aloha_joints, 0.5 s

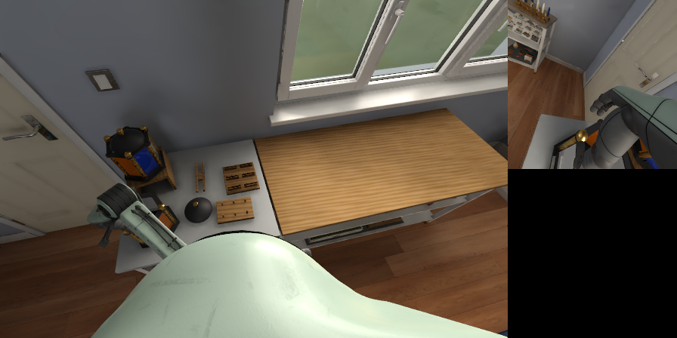R joints -42 13 112 14 -90 -20, 430 406 956, 0 -1 -100, 41 91 0, 94, tips 20 1 149, 31 113 150, 8 116 150, -13 48 80. Torso joints 698. Base. Camera 101 -13 1667, 56 -10 -82, -18 -98 0
[-0.736, 0.219, 1.957, 0.241, -1.575, -0.343, 0.82, 0.020, 0.001, 0.149, 0.031, 0.113, 0.150, 0.008, 0.116, 0.150, -0.013, 0.048, 0.080, 0.698, 0.000, 0.000, 0.000]

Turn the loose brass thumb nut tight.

[-0.736, 0.219, 1.958, 0.241, -1.575, -0.343, 0.49, 0.020, 0.022, 0.149, 0.031, 0.093, 0.150, 0.008, 0.095, 0.150, -0.013, 0.049, 0.079, 0.698, 0.000, 0.000, 0.000]
